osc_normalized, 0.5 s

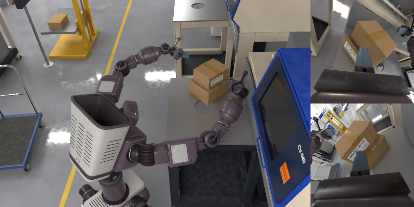R 935 -212 247, 49 83 -26, 72 -55 -42, 0. L 937 193 251, 59 -76 -27, -70 -65 30, 0. Camera -342 -1117 1500, 43 59 -68, 76 -64 -8

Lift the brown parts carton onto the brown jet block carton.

[-0.008, -0.001, 0.014, 0.000, 0.000, 0.000, 1.00, -0.006, 0.001, 0.013, 0.000, 0.000, 0.000, 0.99]
